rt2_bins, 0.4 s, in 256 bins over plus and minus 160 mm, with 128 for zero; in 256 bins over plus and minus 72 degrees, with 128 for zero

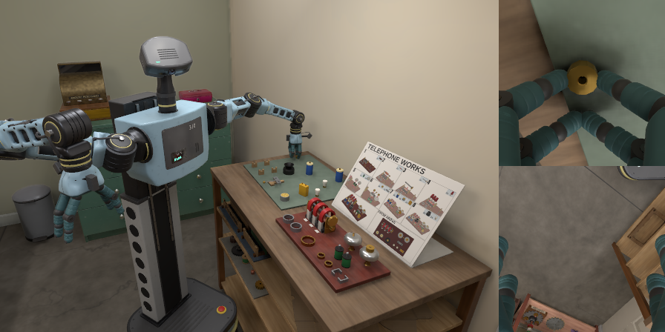R 249 -459 312, 0 1 -100, 0 100 1, 112, tips 19 -66 131, 19 66 131, -19 66 131, -19 -66 131. L 188 768 23, 0 0 -100, 62 -78 0, 18, tips 18 18 130, 19 -17 130, -19 -6 126, -19 6 126. Base. Camera 907 -804 735, -50 77 -41, 84 54 -1

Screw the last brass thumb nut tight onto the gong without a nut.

0 128 128 128 128 128 128 0 128 128 128 128 128 128 128 128 128 128 128 128 135 117 143 128 128 128 248 128 126 127 128 131 126 128 131 127 128 125 127 128 128 128
